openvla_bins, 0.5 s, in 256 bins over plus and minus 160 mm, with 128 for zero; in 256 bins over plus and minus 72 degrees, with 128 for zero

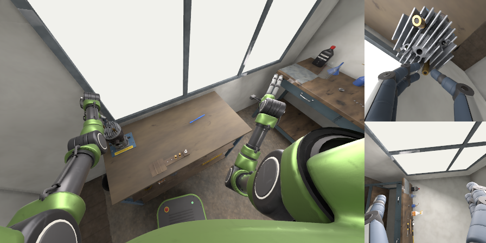R 488 -180 725, 46 -73 51, 0 -57 -82, 126, tips 0 -87 139, 12 86 140, -12 85 140. L -560 25 896, -7 42 90, -51 76 -40, 20, tips 0 19 145, 12 -18 147, -12 -18 146. Base. Camera 1029, 0 -57 -82

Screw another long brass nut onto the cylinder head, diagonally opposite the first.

128 128 128 128 128 128 254 128 128 128 128 128 128 128 128 128 129 127 127 146 85 36 41 128 128 128 128 128 128 128 128 128 128 128 128
